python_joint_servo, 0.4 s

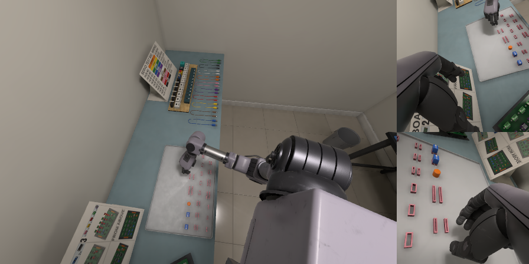R joints -7 16 97 51 -85 -76, 339 -262 71, -6 -1 -100, 21 98 -2, 27, tips 15 26 124, 22 68 125, 5 68 125, -11 40 66, -27 38 60. L joints 4 46 139 74 -101 -6, 346 279 370, -24 8 -97, -55 81 20, 96, tips 15 12 123, 26 -105 124, 5 -106 125, -16 -106 122, -40 -102 103. Torso joints 660. Base. Head -64 60. Camera 189 -60 936, 22 -45 -87, -90 -44 0
right.servo_j([-0.114, 0.274, 1.698, 0.890, -1.481, -1.329])
right.gripper.move(0.027)
right.move_thumb(0.015, 0.026, 0.124)
right.move_index(0.022, 0.068, 0.125)
right.move_middle(0.005, 0.068, 0.125)
right.move_ring(-0.011, 0.040, 0.066)
right.move_little(-0.027, 0.038, 0.060)
left.servo_j([0.065, 0.810, 2.429, 1.296, -1.756, -0.099])
left.gripper.move(0.096)
left.move_thumb(0.015, 0.012, 0.123)
left.move_index(0.026, -0.105, 0.124)
left.move_middle(0.005, -0.106, 0.125)
left.move_ring(-0.016, -0.106, 0.122)
left.move_little(-0.040, -0.102, 0.103)
torso.move(0.660)
base.move(0.000, 0.000, 0.000)
head.move(-1.118, 1.049)

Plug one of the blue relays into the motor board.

right.servo_j([-0.115, 0.269, 1.699, 0.885, -1.482, -1.330])
left.servo_j([0.058, 0.827, 2.431, 1.301, -1.737, -0.098])
base.move(0.032, -0.054, -0.153)
